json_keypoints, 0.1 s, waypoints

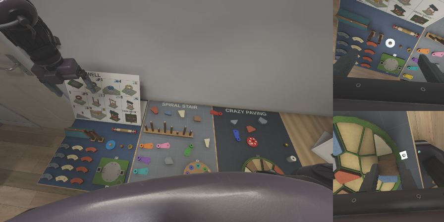R 46 -465 49, 0 0 -100, -88 48 0, 35. L 497 278 346, 0 0 -100, 0 -100 0, 110. Base. Head -8 56. Camera 123 -11 704, 55 -8 -83, -14 -99 0
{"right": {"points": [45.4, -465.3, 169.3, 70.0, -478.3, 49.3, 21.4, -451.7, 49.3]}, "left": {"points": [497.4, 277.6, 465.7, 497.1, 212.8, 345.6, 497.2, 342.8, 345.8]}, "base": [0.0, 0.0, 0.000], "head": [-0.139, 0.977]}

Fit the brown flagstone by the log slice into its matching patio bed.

{"right": {"points": [45.5, -465.9, 167.7, 65.6, -476.7, 47.7, 25.5, -455.0, 47.7]}, "left": {"points": [496.8, 278.4, 465.9, 496.6, 213.5, 345.8, 496.7, 343.5, 345.9]}, "base": [0.3, -0.2, 0.000], "head": [-0.155, 0.974]}
